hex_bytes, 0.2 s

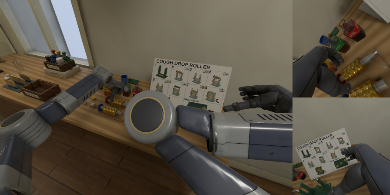R 258 242 295, -56 57 60, 73 0 68, 96, tips 15 -12 123, 21 106 124, 4 106 125, -13 107 122, -28 104 102. L -178 484 611, -24 97 9, -36 -1 -93, 54, tips 14 -12 124, 23 -82 125, 6 -82 125, -10 -40 66, -21 -39 59. Base. Camera 582, 0 63 78, 100 0 0

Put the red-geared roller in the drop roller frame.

7FC8037FE8008008000008008008008008008008008008008008008008008008008447378BF8067CB83E6DD800800800800800800800800800800800800800800800800800800
